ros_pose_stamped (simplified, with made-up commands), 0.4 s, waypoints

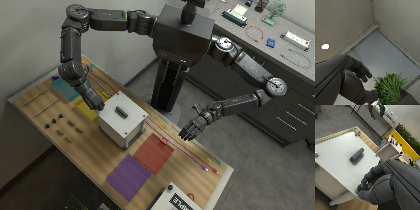R 531 -249 237, 0 -1 -100, 34 94 -1, 9, tips 13 29 104, 20 53 106, 5 49 105, -8 36 47, -18 35 43. L 546 147 281, 75 -44 -50, -43 25 -86, 26, tips 13 -20 104, 17 -59 105, 3 -58 105, -10 -59 102, -23 -61 92. Base. Camera 890 41 1010, -52 -4 -85, -30 94 14
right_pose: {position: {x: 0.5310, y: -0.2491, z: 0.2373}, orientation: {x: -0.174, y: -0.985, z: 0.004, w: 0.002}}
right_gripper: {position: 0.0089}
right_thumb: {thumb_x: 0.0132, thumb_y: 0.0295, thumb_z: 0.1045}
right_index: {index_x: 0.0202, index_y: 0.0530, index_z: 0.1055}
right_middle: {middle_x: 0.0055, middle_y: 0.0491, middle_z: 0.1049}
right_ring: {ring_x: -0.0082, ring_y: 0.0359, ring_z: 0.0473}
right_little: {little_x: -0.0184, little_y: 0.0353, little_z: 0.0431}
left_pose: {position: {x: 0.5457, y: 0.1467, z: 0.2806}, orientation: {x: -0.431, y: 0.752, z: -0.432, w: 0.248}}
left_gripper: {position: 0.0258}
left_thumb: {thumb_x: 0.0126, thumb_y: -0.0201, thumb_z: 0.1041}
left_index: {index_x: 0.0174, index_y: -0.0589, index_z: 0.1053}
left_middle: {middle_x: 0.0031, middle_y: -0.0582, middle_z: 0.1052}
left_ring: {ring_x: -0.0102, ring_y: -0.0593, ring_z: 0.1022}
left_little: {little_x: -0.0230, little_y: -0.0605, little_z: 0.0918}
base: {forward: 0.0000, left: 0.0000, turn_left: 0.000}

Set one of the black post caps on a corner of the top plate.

right_pose: {position: {x: 0.5330, y: -0.2515, z: 0.2239}, orientation: {x: -0.174, y: -0.985, z: 0.004, w: 0.002}}
right_gripper: {position: 0.0000}
right_thumb: {thumb_x: 0.0152, thumb_y: 0.0416, thumb_z: 0.1004}
right_index: {index_x: 0.0188, index_y: 0.0443, index_z: 0.1028}
right_middle: {middle_x: 0.0052, middle_y: 0.0452, middle_z: 0.1026}
right_ring: {ring_x: -0.0082, ring_y: 0.0361, ring_z: 0.0472}
right_little: {little_x: -0.0182, little_y: 0.0353, little_z: 0.0431}
left_pose: {position: {x: 0.5457, y: 0.1466, z: 0.2806}, orientation: {x: -0.432, y: 0.752, z: -0.432, w: 0.248}}
left_gripper: {position: 0.0260}
left_thumb: {thumb_x: 0.0127, thumb_y: -0.0199, thumb_z: 0.1041}
left_little: {little_x: -0.0230, little_y: -0.0606, little_z: 0.0918}
